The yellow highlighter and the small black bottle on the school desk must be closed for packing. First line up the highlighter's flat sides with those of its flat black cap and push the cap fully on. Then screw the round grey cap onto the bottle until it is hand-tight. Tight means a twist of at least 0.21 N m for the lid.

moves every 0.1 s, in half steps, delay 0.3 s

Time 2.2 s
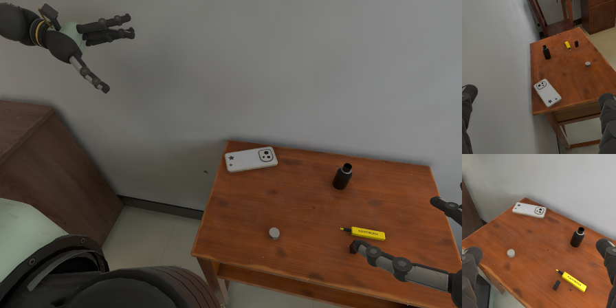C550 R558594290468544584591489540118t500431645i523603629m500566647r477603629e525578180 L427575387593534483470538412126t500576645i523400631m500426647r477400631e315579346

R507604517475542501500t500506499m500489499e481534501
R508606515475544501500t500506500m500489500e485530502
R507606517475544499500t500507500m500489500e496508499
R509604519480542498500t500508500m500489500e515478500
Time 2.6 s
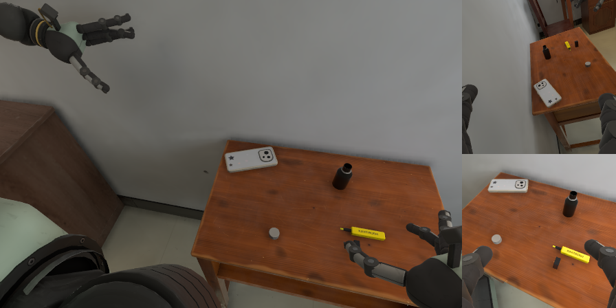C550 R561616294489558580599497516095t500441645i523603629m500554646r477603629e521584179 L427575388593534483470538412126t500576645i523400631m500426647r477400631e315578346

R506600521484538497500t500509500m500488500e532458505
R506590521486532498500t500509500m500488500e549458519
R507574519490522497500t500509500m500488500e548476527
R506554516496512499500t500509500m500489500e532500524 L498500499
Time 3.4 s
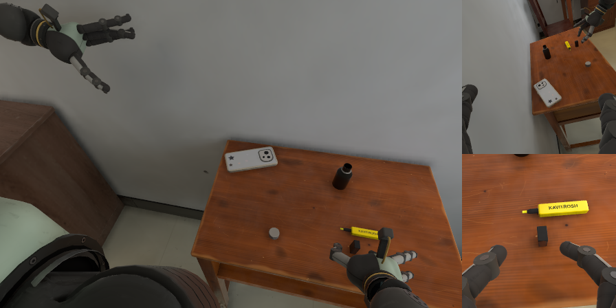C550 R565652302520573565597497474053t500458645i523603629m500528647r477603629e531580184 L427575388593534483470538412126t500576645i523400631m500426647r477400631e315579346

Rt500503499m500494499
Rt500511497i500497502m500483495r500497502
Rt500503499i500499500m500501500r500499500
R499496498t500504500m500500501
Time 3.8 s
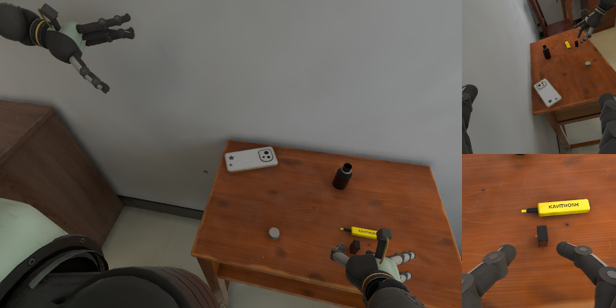C550 R565653302520573566597497475040t500468645i523603629m500526646r477603629e531580184 L427575388593534483470538412126t500576645i523400631m500426647r477400631e315579346

Rt500500501i500502498m500509502r500502498
Rm500505501
R498498499i500501500r500501500
L499498498
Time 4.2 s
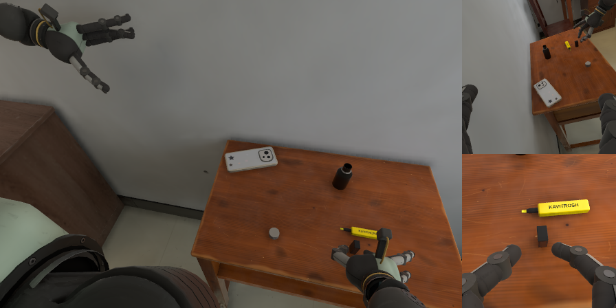C550 R565652302520573566597497475033t500472644i523601630m500522646r477601630e530580184 L427575388593534483470538412126t500576645i523400631m500426647r477400631e315579346

R499500502t500502500m500498500
R505512510499500498500t500505500m500495500
R511524518
R511528524t500504500m500495500
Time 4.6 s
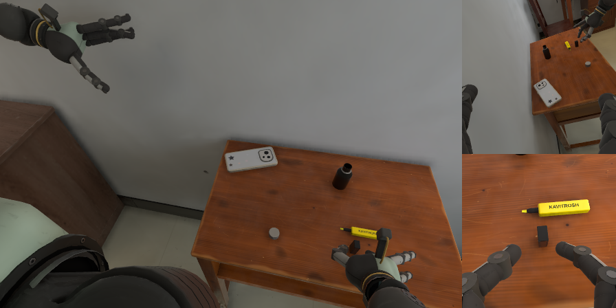C550 R565653302520573566597497475036t500472645i523603629m500526646r477603629e531580184 L427575388593534483470538412126t500576645i523400631m500426647r477400631e315579346

R508524521t500504500m500495500
R503512511t500504500
Rt500504500m500495500
Rt500504500m500495500
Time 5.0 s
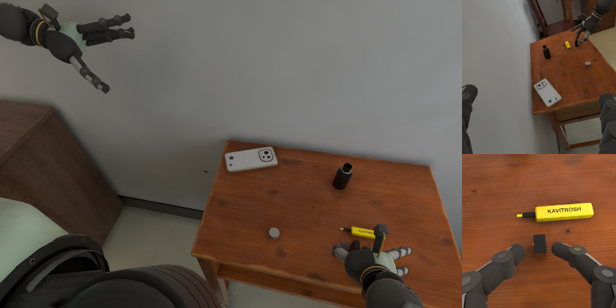C550 R567658307520573565597495475025t500477645i523602629m500520646r477602629e536582189 L427575388593534483470538412126t500576645i523400631m500426647r477400631e315579346

Rt500504500
Rt500504500m500495500
Rt500504500m500495500
Rt500504500m500495500
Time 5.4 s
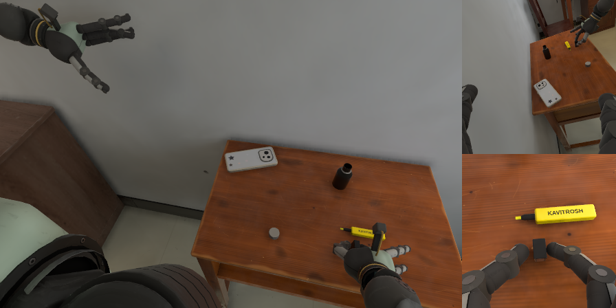C550 R567659307521573565597495475016t500481645i523602629m500514646r477602629e536582190 L427575388593534483470538412126t500576645i523400631m500426647r477400631e315579346

Rt500500501m500499500
R499492498t500509496i500499501m500485493r500499501
R498472499498496499500t500518491i500496504m500472484r500496504
R487454500496488501500t500524487i500492506m500466477r500492506
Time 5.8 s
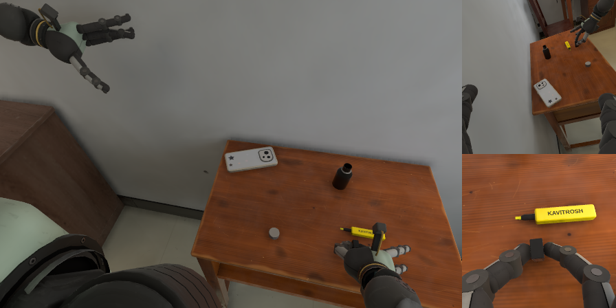C550 R567659307521573565597495475010t500484645i523602629m500512647r477602629e536582190 L427575388593534483470538412126t500576645i523400631m500426647r477400631e315579346

R454452507492474500500i500493506m500467478r500493506e518472510
R418462515488460498500i500494505m500466479r500494505e526474516
R398478519487448500500t500522489i500493505r500493505e540474535
R389490521487440500500i500494504r500494504e548474548
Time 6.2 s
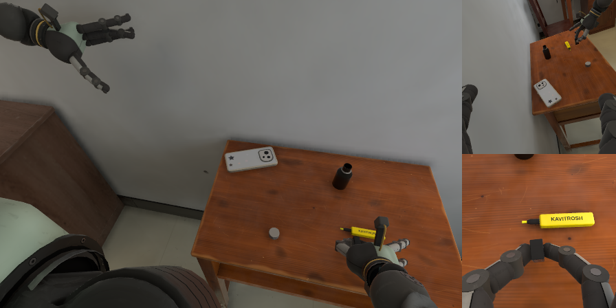C550 R563651308514575564599495485006t500486644i523596635m500510646r477596635e538578190 L427575388593534483470538412126t500576645i523400631m500426647r477400631e315579346

R387496522491434502500e552476562
R385496522494430505500i500496503r500496503e554478571
R387498522498430506500i500495503r500495503e554480579
R389498523502430507500e554474591
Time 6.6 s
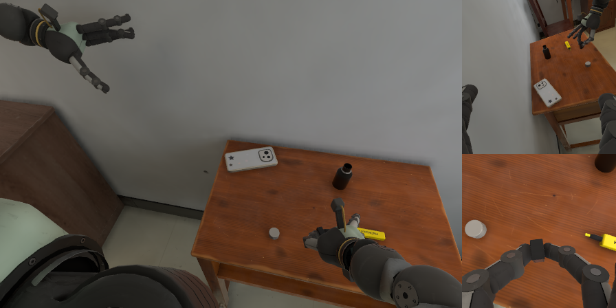C550 R539648314487581558596495529006t500486644i523589640m500510646r477589640e548572199 L427575388593534483470538412126t500576645i523400631m500426647r477400631e315579346

R389498523506434508500i500499500r500499500e552462603
R389500523509438511500i500499500r500499500e546460610
R396512519509448511500i500498501r500498501e536474611
R414526516510460509500i500496502r500496502e523486603
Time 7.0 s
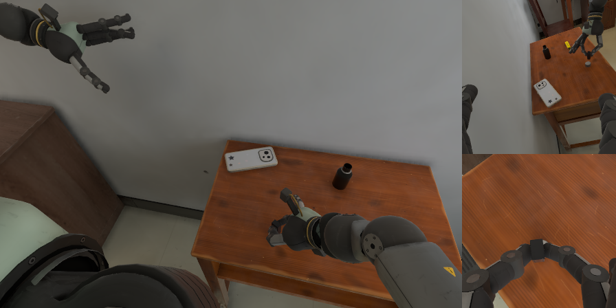C550 R513648319457579543568497573006t500486644i523584642m500510646r477584642e559566218 L427575388593534483470538412126t500576645i523400631m500426647r477400631e314579346

R450536508507476506500e513498575
R483538501503490503500
R501524498i500498501r500498501
R502506499502500501500
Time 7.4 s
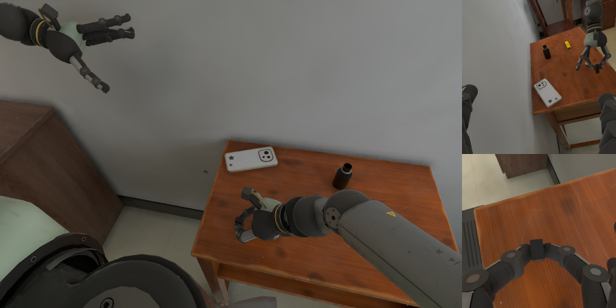C550 R495654323440574532543496590006t500486644i523582644m500510646r477582644e565562239 L427575388593534483470538412126t500576645i523400631m500426647r477400631e314579346

hold
hold
R498500499
R499504498
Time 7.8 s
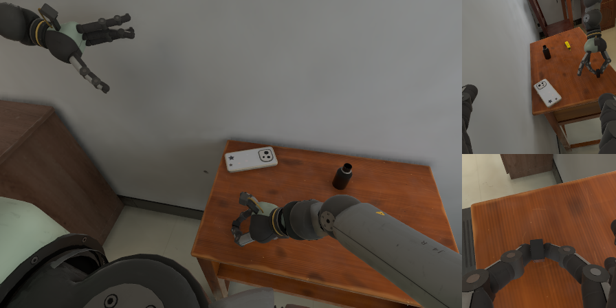C550 R495657323439573532542495591006t500486644i523580644m500510646r477580644e566563241 L427575388593534483470538412126t500576645i523400631m500426647r477400631e314579346

R499506498
R500508500
R500508500
R499508498
R499508498
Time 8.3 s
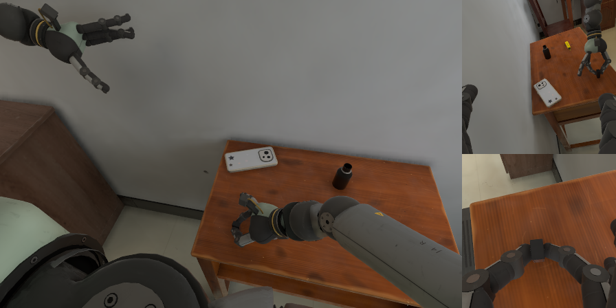C550 R495658323439573532542495591006t500486644i523580644m500510646r477580644e566563242 L427575388593534483470538412126t500576645i523400631m500426647r477400631e314579346

R499508498
R499498498
hold
hold
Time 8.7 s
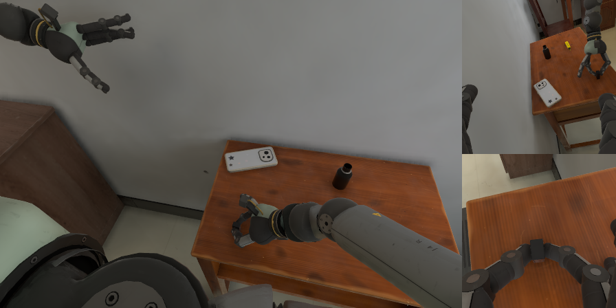C550 R495659323439573532542495591006t500486644i523580644m500510646r477580644e566563243 L427575388593534483470538412126t500576645i523400631m500426647r477400631e314579346

hold
hold
hold
Rt500511495m500481491
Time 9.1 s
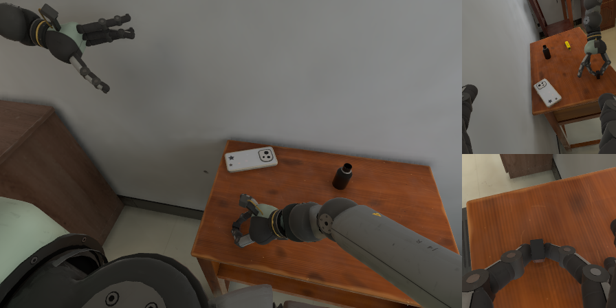C550 R495659323439573532542495591006t500486643i523580644m500510646r477580644e566563243 L427575388593534483470538412126t500576645i523400631m500426647r477400631e314579346

Rt500499500m500499500
Rm500501500
hold
Rt500500499
Rt500499500m500500499
Rt500497500m500502500
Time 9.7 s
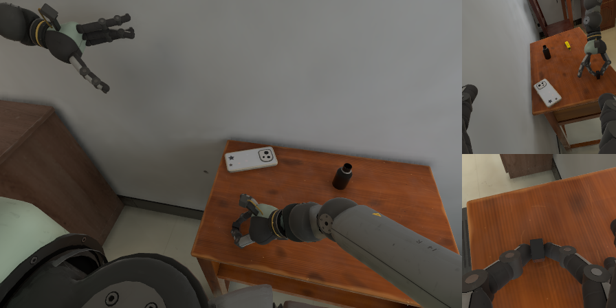C550 R495659323439573532542495591010t500484644i523580644m500512647r477580644e566563243 L427575388593534483470538412126t500576645i523400631m500426647r477400631e314579346

Rt500497500
Rm500502500
Ri500509495m500504500r500509495
Rt500499501i500514492r500514492
Rt500500501i500514492r500514492
Rt500500501i500511492r500511492
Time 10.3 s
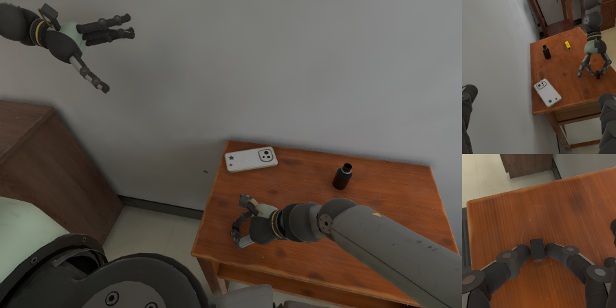C550 R495659323439573532542495591015t500481644i523580644m500514646r477580644e566563243 L427575388593534483470538412126t500576645i523400631m500426647r477400631e314579346

hold
Ri500505496r500505496
Rt500497501m500503501
Rt500484505m500517504
Rt500463506i500504496m500537505r500504496
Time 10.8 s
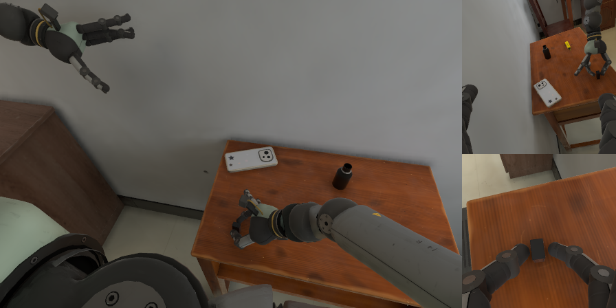C550 R495659323439573532542495591019t500481645i523595636m500517646r477595636e566563243 L427575388593534483470538412126t500576645i523400631m500426647r477400631e314579346

Rt500453501i500504496m500548500r500504496
Rt500459497m500541496
hold
Rt500484495
